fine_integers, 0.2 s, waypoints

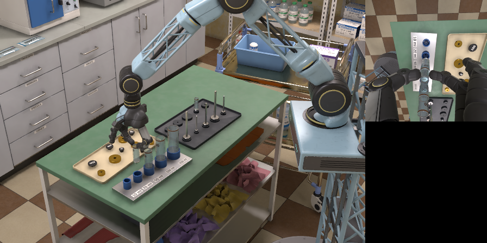R 760 60 185, 0 0 -100, 80 -60 0, 17, tips 0 -24 159, 30 96 175, 0 17 160, -30 96 175. Camera 464 1643 1300, 6 -84 -53, -100 -7 0
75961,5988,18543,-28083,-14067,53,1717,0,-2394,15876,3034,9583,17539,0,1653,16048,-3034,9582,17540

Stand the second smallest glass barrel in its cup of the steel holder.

75937,6184,16353,-28070,-14070,-35,229,0,-1347,15319,3034,9621,17516,0,108,15200,-3034,9620,17516
